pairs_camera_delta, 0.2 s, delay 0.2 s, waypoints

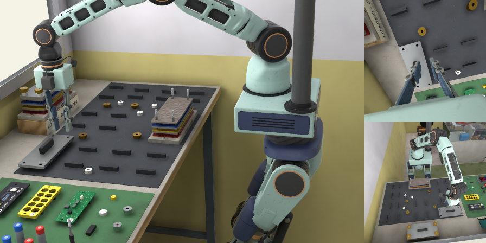R -362 7 1682, 6 91 42, 96 6 -26, 30. Base. Camera 776, -5 -91 -41

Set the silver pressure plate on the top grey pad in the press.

position x=-34 y=+12 z=-9 rotation rx=-0.2 ry=-0.3 rz=+0.4 | base forward=+0 left=+0 turn_left=+0.0
